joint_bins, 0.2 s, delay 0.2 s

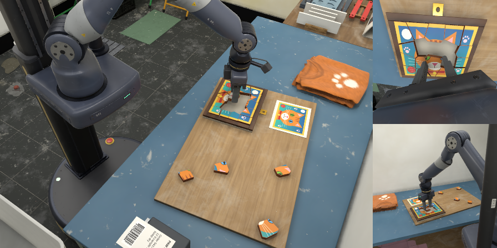R joints -42 52 77 0 51 3, 442 339 58, 0 0 -100, 63 -78 0, 39. Torso joints 536. Base. Camera 844 -360 798, -44 49 -75, 75 67 0

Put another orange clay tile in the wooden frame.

128 130 129 128 125 128 83 128 128 128 128
